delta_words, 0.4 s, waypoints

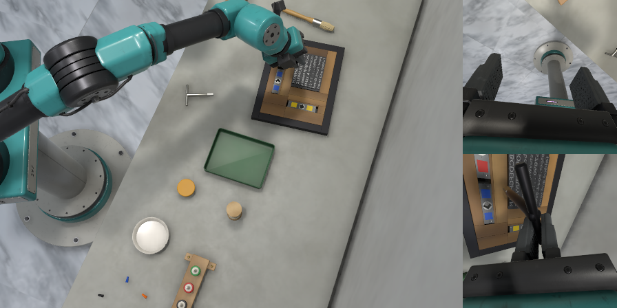R 134 995 577, 53 85 9, 83 -53 13, 9. L -111 859 865, 0 100 0, 10 0 -99, 94. Camera 1952, -3 95 31, 100 3 0

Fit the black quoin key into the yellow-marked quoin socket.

R right 25 down 4 near 77 ccw 7 close 9 L right 0
